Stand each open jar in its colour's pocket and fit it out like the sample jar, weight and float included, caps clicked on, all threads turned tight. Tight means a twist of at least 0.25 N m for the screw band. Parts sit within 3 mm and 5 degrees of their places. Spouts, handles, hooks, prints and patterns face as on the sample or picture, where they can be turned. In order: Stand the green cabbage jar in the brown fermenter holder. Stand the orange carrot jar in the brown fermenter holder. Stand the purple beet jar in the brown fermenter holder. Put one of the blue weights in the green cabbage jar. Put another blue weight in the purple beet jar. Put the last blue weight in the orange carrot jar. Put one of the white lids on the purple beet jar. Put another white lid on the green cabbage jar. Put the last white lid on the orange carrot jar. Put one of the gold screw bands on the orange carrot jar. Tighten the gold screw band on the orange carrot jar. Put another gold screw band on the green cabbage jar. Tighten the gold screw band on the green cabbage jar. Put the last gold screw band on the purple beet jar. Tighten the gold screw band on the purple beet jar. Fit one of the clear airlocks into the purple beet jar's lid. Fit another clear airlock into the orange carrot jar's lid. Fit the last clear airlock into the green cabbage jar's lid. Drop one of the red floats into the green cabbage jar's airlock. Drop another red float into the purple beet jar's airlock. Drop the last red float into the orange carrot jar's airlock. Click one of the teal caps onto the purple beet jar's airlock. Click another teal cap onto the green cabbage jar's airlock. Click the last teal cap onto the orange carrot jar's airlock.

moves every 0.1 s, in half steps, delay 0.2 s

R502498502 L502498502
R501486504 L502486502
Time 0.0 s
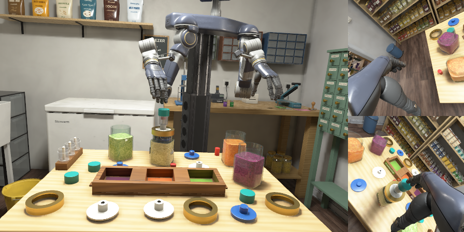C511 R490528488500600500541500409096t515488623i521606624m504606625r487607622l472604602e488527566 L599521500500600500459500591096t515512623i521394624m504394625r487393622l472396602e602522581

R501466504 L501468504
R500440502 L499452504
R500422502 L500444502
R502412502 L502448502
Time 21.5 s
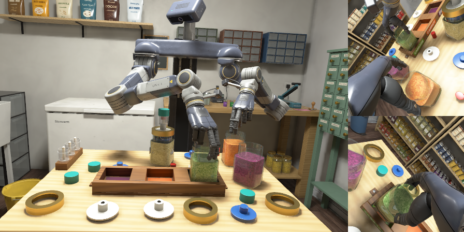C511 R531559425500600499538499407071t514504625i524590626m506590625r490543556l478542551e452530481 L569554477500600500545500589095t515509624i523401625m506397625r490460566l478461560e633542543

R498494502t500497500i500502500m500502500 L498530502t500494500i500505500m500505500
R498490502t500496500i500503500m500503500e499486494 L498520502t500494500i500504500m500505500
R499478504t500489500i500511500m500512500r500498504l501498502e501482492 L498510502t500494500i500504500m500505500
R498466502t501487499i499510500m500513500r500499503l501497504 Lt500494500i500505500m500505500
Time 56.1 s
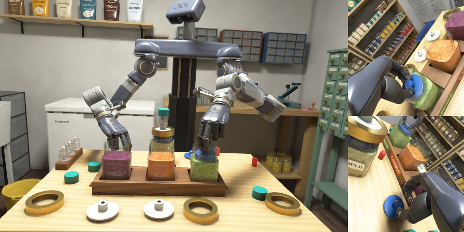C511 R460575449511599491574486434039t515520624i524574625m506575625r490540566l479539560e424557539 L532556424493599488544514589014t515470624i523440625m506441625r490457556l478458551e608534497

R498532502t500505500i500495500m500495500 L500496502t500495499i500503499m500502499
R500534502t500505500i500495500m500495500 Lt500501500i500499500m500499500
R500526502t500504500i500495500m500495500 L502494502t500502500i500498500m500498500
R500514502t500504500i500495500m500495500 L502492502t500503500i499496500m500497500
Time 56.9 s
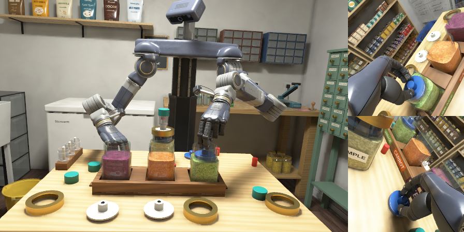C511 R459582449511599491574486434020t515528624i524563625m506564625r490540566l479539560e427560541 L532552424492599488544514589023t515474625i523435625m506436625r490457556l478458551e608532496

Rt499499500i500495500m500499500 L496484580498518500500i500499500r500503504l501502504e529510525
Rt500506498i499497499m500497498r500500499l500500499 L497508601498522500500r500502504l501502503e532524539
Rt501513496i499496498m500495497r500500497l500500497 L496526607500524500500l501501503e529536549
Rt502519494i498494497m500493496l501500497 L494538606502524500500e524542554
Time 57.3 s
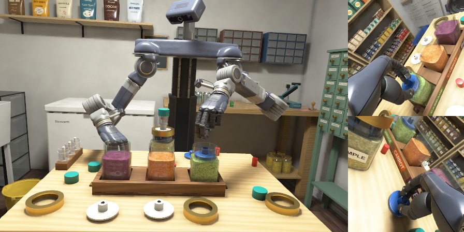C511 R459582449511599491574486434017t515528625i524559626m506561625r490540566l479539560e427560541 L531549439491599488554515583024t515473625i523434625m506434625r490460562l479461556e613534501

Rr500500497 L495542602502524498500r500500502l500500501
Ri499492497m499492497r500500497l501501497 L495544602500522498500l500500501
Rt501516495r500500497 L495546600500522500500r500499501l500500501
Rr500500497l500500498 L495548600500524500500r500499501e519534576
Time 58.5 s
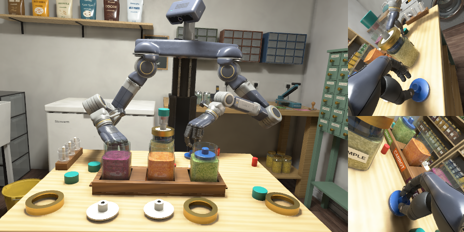C511 R459582449510599491574486434014t515531624i524560625m506561625r490541557l478541552e427560541 L528575490488599492583515554024t515473625i523434625m506434625r490460566l479461559e624551538

Rr500501499
R500496502 Lt500504500i500496500m500496500
R500486502 Lt500508500i500492500m500492500
R502474502
R502458502500506500500
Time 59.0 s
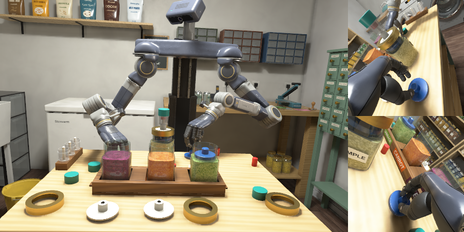C511 R459581449511599491574486434014t515531624i524560625m506561625r490542556l478542551e426559541 L528575490488599492583515554031t515476625i523430625m506430625r490460566l479461559e624551537

R500440500500512500500 L502500502m500498500
R500416498500518500500e469474479
R503398494500522500500e460462468
R504392488500524500500e458454455
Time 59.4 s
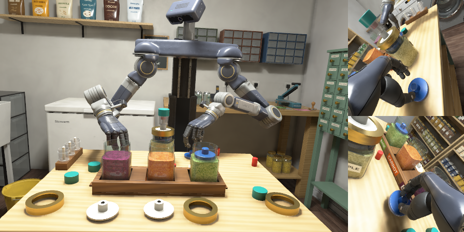C511 R459568449510599490568486428014t515531624i524560625m506561625r490542556l478542551e422556538 L528575490488599492583515554040t515480625i523426625m506426625r490460566l479461559e624550538

R505394483500524500500
R507398469500524500500
R511406455500524500500
R515434431500524500500
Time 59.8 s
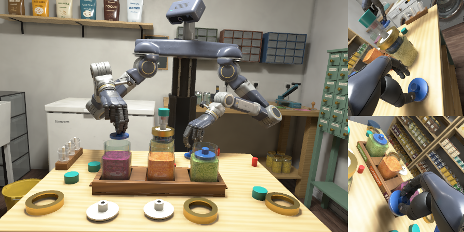C511 R460543443507599488552487416014t515531624i524560625m506560625r490542556l478542551e414544526 L528575490488599492583515554040t515481625i523426625m506425625r490460566l479461559e624550538

R515468415498524500500e505452428
R514506421498522500500e513478451
R511532439498518500500
R506540462498514500500
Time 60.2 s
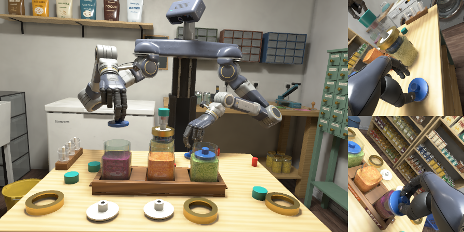C511 R463538427505599488538486409014t515531624i524560625m506560625r490542556l478542551e414534510 L528575489488599492583515554040t515481625i523426625m506425625r490460566l479461559e624550538

R503536480500510500500
R501522494
hold
R500498502498500502500
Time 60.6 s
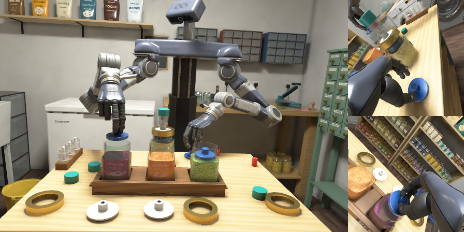C511 R464545421505599487531487406014t515531624i524560625m506560625r490542556l478542551e417537509 L528575490488599492583515554040t515481625i523426625m506425625r490460566l479461559e624550538

R502498502
hold
hold
hold
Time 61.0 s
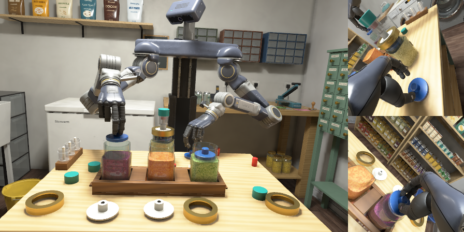C511 R464545421504599487531486406014t515531624i524560625m506560625r490542556l478542551e417537509 L528575490488599492583515554040t515481625i523426625m506425625r490460566l479461559e624550538

L500500502
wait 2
R499504506
R499512508
R501522506
R502530502
R502534502
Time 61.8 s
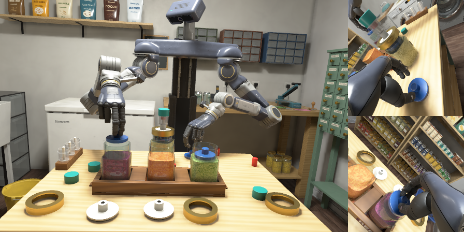C511 R464548422504599487531486406014t515531624i524560625m506560625r490542556l478542551e418539511 L528575490488599492583515554040t515481625i523426625m506425625r490460566l479461559e624551538

R500532502
R500524502
R502512502e499502506
R502504502
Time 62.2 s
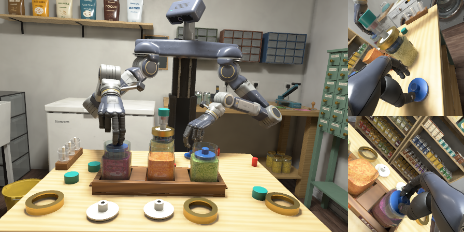C511 R464554422504599487531486406014t515531624i524560625m506560625r490542556l478542551e419543513 L528575490488599492583515554040t515481625i523426625m506425625r490460566l479461559e624551538

hold
Rt500516495i499492497m500493497r500501499
hold
Rt500512497i499494498m500495498 L500502502t500495500i500504500m500504500
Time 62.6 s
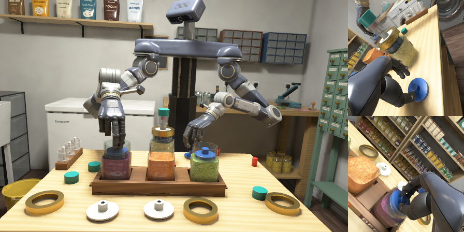C511 R464556422504599487531486406014t515531624i524560625m506561625r490543556l478542551e419543514 L528575490488599492583515554040t515481625i523426625m506425625r490460566l479461559e624550538

Rt500504499i499498499m500498499r500499500 L500516502500500498500t500494500i500505500m500505500
R500496502t500499500i500501500m500501500 L498530500t500494500i500505500m500505500
Rt501498500i500503500m500502500 L498532500t500495500i500505500m500505500
R500494502t501498500i500503500m500503500 L500526502t500495500i500505500m500505500
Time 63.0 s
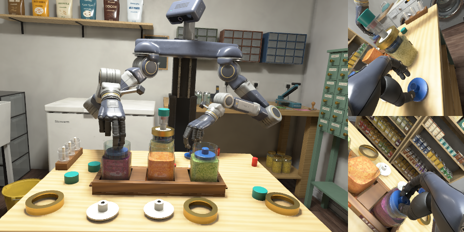C511 R464556422504599487531486406015t515530624i524560625m506561625r490542556l478542551e419543514 L527578490488599493583514554031t515476625i523430625m506429625r490460566l479461559e624551538

R501492504 L502514502t500495500i500505500m500505500
R501486504i500504500m500503500r500500503l500499501 Lt500495500i500505500m500505500
R502474502t499500500r500499504l500499503 Lt500501500i500505500m500505500
R498462498502502500500r500498507l500499503 Lt500502500i500501500m500505500
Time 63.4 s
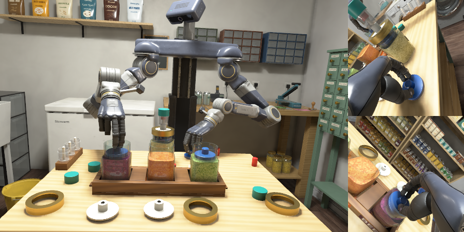C511 R464555422504599487531486406020t516528624i524563625m506564625r490542556l478542551e418542513 L527582489488599492583514554020t515470625i523436625m506436625r490460566l479461559e624551540

R489452478506510501500t499500500l501498504 Lm500505500
R481446455510518502500r500500504l501499505 Lt500495499i500502499m500501499
R475452440510522502500r500500502 Lt501489497i500505498m500502498r500500498l500499499
R473462435510522502500r500500502l500500502e511436441 Lr500500497l501500497
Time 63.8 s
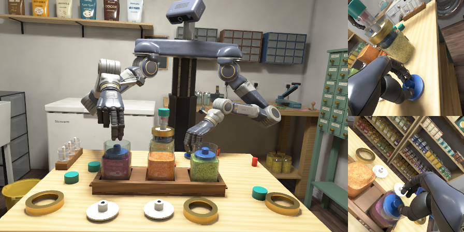C511 R462546418503599489526489404023t515528624i524566625m506566625r490540563l479539556e418534505 L527582489488599492583514554018t515472625i524438626m506440626r490460566l479461559e624551540

R475472441510520502500l500500501 Lt501490497i499505499m500504498r500500497l501499497
R477480450508516501500 Lt501489497i498507498m500505498r500500497
R483494465506512503500l500500501 Lt501489497r500500497l501499498
R489506478504510503500 Lr500500497l500500498
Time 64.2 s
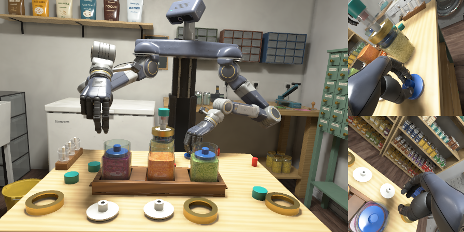C511 R455538404501600498510498401023t515528624i524566625m506566625r490540565l479539559e421522494 L527582489488599492583514554015t515469624i524439625m506440625r490460563l479460556e624551540

R493506491 Lt501488497r500500497l500500498
Lr500500497l500500498
hold
Lr500499498l500499498
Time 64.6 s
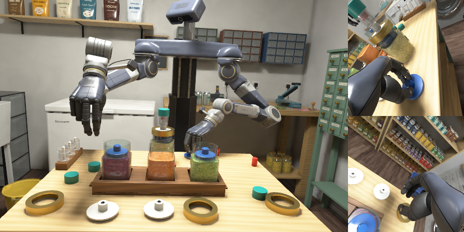C511 R454539400500600500505500400023t515528624i524566625m506566625r490540566l478539560e423520491 L527582489488599492583514554015t515469624i524439625m506440625r490460559l479460554e624551540

R502500502t500495500i500505500m500505500 L502498502
Rt500490500i500510500m500510500 L502488502
L500476500500498500500r499499499l500499499
L498464486
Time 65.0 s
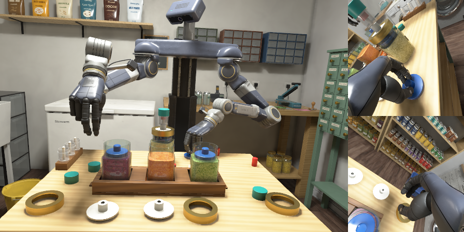C511 R454539400500600500505500400028t515525624i524569625m506569625r490540566l478539560e423520492 L527582489489599493583514554015t515469624i524439625m506440625r490459557l478459552e624551539

L497456467500496500500i499508498r500499499
L495450443500492500500t501486496m500505498r500498499
L493442426500490500500t501484495i499509497m500506497
L488438417500492500500t502483495i498509497e478470406
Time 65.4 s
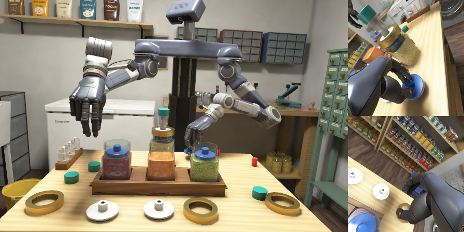C511 R454539400500600500505500400043t515518624i524576625m506576625r490540566l478539560e423520492 L527572482489599492581514557014t515469624i524439625m506440625r490458556l478458551e621552531

L485438415500492500500e478456404
L478440416498490500500e473452409
L474442417498490502500e468450418
L470444419498490502500e463450424
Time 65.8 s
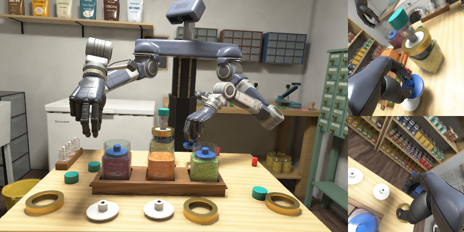C511 R454539400500600500506500400043t515518624i524576625m506576625r490540566l478539560e423520492 L524561465490599493578513561014t515469624i524439625m507440624r490457556l478458551e615543510

L464444420498490500500e456448429
L457448421498490500500e449448434
L454452420498490502500e444450441
L447458421498492502500e437452448
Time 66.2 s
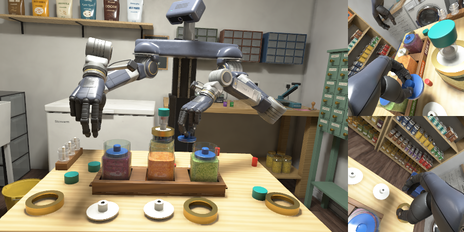C511 R454539400500600500505500400043t515518624i524576625m506576625r490540566l478539560e423520492 L516549447491599491573513567014t515469624i523439625m507440624r490457556l478458551e605531494

L443466424498492502500e432454455
L447484435498492500500
L455500449498492500500
L473518467498494500500
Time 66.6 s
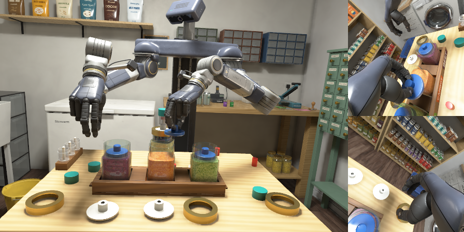C511 R454539400500600500505500400043t515518624i524576625m506576625r490540566l478539560e423520492 L504541429490599491569513571014t515469624i523439625m507440624r490457556l478458551e591521484

L488526484498496500500
L501520496
L504506501
hold
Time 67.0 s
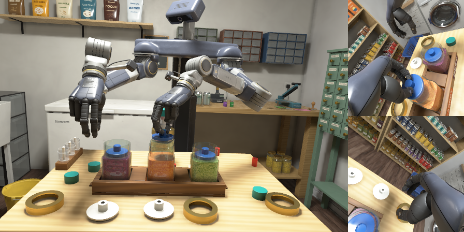C511 R454539400500600500505500400043t515518624i524576625m506576625r490540566l478539560e423520492 L498545423491599490566513574014t515469624i523439625m507440624r490457556l478458551e586521483

hold
L501504504501500506500
L503508507502500512500
L503510505502500510500
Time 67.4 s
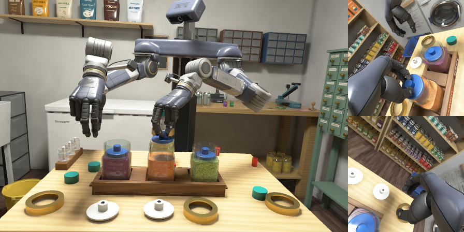C511 R454539400500600500506500400043t515518624i524576625m506576625r490540566l478539560e423520492 L498545423491599490566514574014t515469624i523439625m507440624r490457556l478458551e586523483

L504510503
L502518502
L502526502
L501530504
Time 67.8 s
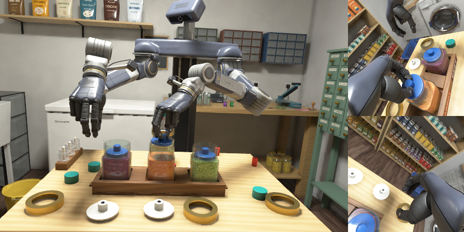C511 R454539400500600500506500400043t515518624i524576625m506576625r490540566l478539560e423520492 L498548423485599492565516574014t515469624i523439625m507440624r490457556l478458551e587526485

L504530503t503483495i499510497m499505499e501510504
L504522503
L502512502
L502504502
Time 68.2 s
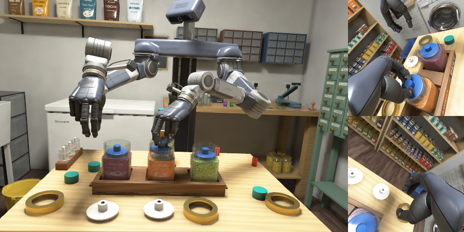C511 R454539400500600500505500400043t515518624i524576625m506576625r490540566l478539560e423520492 L498555423485599492565516574014t515468624i524439625m506440625r490457556l478458551e588529486

hold
L502498502
hold
R502494502 Lt502488496i498508497m500504498
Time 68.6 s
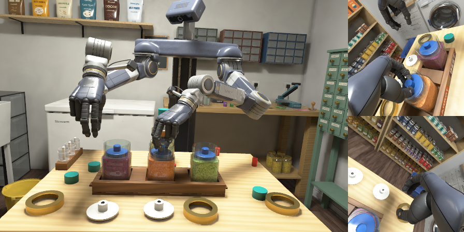C511 R454539400500600500506500400043t515518624i524576625m506576625r490540566l478539560e423520492 L498556423485599491565516574014t515468624i525439626m506440625r490457556l478458551e588529486

R502476500 Lt501496499i499503499m500501499
R507462497 L502496502t500501500i500499500m500499500
R517480480 Lt500502500i500498500m500497500
R526512463 L502494502t500502500i500496500m500496500
R528546462 L502492502t500503500i500496500m500495500
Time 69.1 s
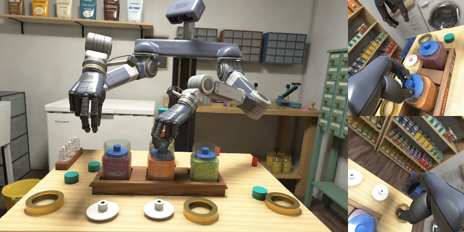C511 R455535398500600500505500400043t515518624i524576625m506576625r490540566l478539560e425517489 L498556423485599491565516574017t515471625i525437626m506439625r490457556l478458551e588529486

R523572467 L502488502i500496500
R518582472e525526494 L502474502t500501500i500498500m500497500r500501502l500501501
R518584476e523524493 L505462509r500502506l501502505
R517584478 L529468533503500496500i499501500r500502504l500502504
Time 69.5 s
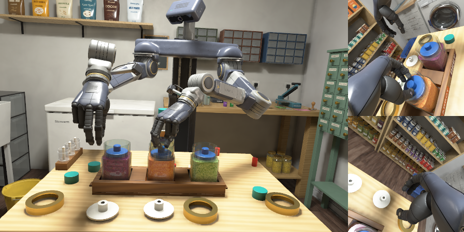C511 R460547391500600501506501400043t515518624i524576625m506576625r490540566l478539560e431521486 L498554423485599492565516574024t515473625i524433626m506435625r490457556l478458551e588528485

R517582480 L556482557503500492500m501500500r500502506l501501506
R514572486 L568508569503500492500r500501505e560518529
R510562489 L570532573505500493500l501500504e563530540
R507548495 L570546573505500493500r500500502e560538548
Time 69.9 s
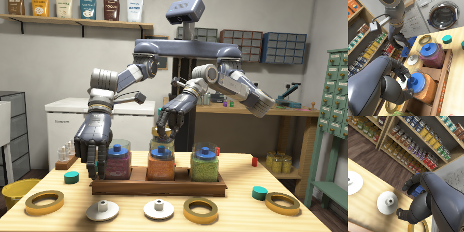C511 R463565385500600501506501400043t515518624i524576625m506576625r490540566l478539560e437526485 L506548431488599492566513574024t515473624i524434626m506434625r490460563l479461557e597529489

R502532498 L568552571505500493500r500500501
R502516502 L564558568507500493500
R502502502 L559562566507502491500
L550560554505502493500
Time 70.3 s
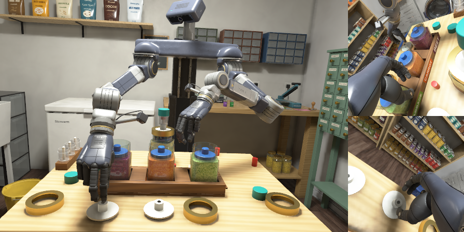C511 R464575384500600500506500400043t515518624i524576625m506576625r490540566l478539560e439529485 L521559446494600496566508575024t515473624i523434626m507434625r490460566l479461560e609539501

L538554542503500494500
L524546528503500494500e515518535
L514536514
L505520507
